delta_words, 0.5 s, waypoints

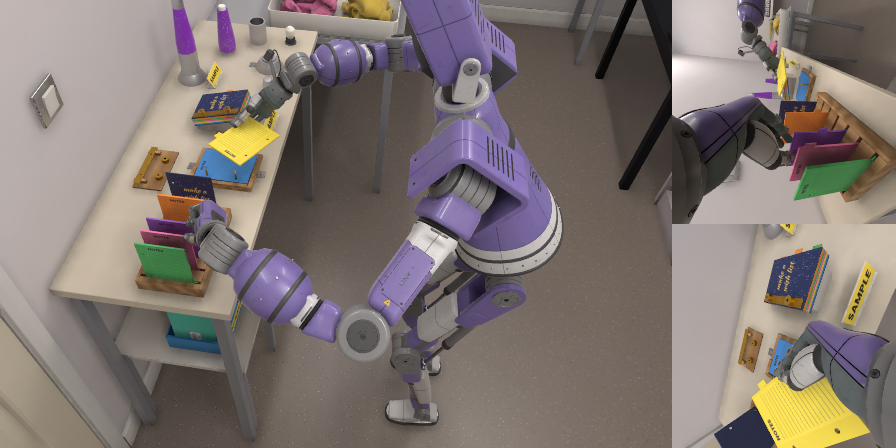R -246 1025 1199, -68 27 -68, -28 76 59, 0, tips 12 43 122, 21 43 123, 4 52 127, -12 45 121. L -290 978 795, -71 66 25, -25 10 -96, 13, tips 14 -33 125, 24 -61 125, 6 -61 125, -10 -41 66. Base. Camera 2012, 1 77 64, 100 -2 0

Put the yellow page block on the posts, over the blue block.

R left 5 down 39 away 9 tipnear 15 ccw 1 tipright 11t507528485i497484491m501482490r500498499 L down 16 tipaway 0 open 1t499501500i500500500m500500500r500500500
